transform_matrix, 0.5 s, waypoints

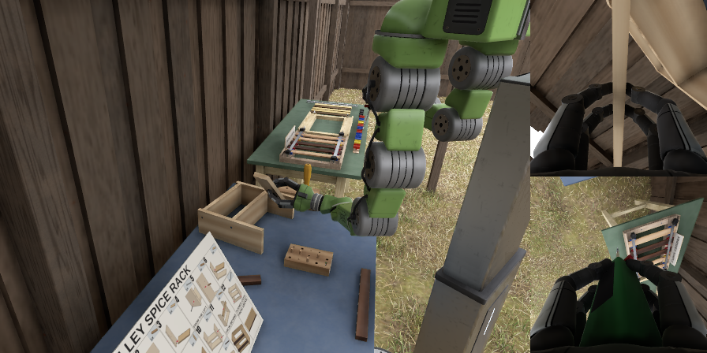R 552 -460 432, 32 -18 -93, 90 35 24, 17, tips 20 -16 144, 18 18 145, -18 18 146, -18 -18 145. L 536 118 193, 91 41 5, -25 65 -72, 8, tips 18 12 146, 18 -12 146, -18 -12 146, -18 12 146. Base. Camera -292 890 790, 68 -60 -43, -65 -76 3
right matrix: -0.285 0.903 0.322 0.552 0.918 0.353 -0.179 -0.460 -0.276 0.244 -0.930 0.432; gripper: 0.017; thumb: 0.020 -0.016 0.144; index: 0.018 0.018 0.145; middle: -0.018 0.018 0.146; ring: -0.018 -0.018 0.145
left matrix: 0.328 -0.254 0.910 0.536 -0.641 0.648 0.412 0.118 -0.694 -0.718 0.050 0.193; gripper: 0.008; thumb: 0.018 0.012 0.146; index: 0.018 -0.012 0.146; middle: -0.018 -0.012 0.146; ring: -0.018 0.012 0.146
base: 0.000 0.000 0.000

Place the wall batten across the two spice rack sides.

right matrix: -0.285 0.903 0.322 0.552 0.918 0.354 -0.180 -0.459 -0.276 0.244 -0.930 0.433; gripper: 0.003; thumb: 0.019 0.013 0.127; index: 0.018 -0.024 0.117; middle: -0.018 -0.023 0.121; ring: -0.018 0.022 0.121
left matrix: 0.372 -0.058 0.926 0.535 -0.911 0.167 0.377 0.110 -0.176 -0.984 0.009 0.155; gripper: 0.000; thumb: 0.018 -0.022 0.124; index: 0.018 0.031 0.114; middle: -0.018 0.031 0.113; ring: -0.018 -0.031 0.114
